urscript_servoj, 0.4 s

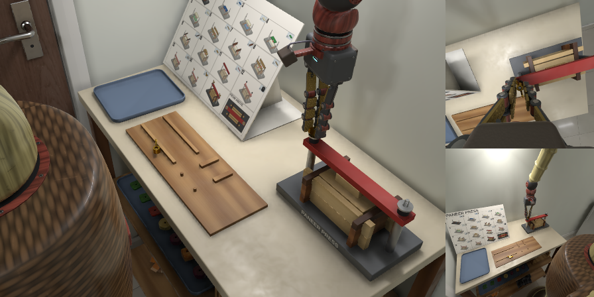R joints -7 27 37 84 0 31 12, 609 72 164, 0 0 -100, -9 -100 0, 16. Torso joints 405. Camera 140 -510 732, 32 69 -66, 91 -42 0
servoj([-0.1209, 0.4758, 0.6421, 1.4710, 0.0010, 0.5417, 0.2142])
rq_move(225)
set_torso([0.405])

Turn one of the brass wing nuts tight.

servoj([-0.1197, 0.4697, 0.6458, 1.4782, 0.0097, 0.5383, 1.1267])
rq_move(236)
